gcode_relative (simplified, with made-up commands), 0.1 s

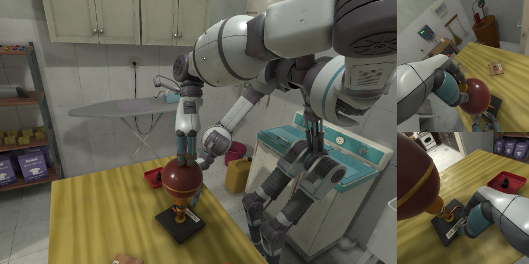R 578 133 37, 16 73 -67, 84 -45 -29, 12, tips 21 35 153, 23 81 155, 9 54 93. L 618 184 279, -2 0 -100, -17 -99 0, 27, tips 20 -33 153, 31 -81 155, 6 -80 155. Camera 778 709 639, -31 -83 -45, -95 31 9

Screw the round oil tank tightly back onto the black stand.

T1 G91 G1 X0.0 Y0.0 Z0.0 A0.0 B0.0 C0.0 S12.0
T2 G91 G1 X0.3 Y0.4 Z-4.5 A0.0 B0.0 C0.0 S12.1
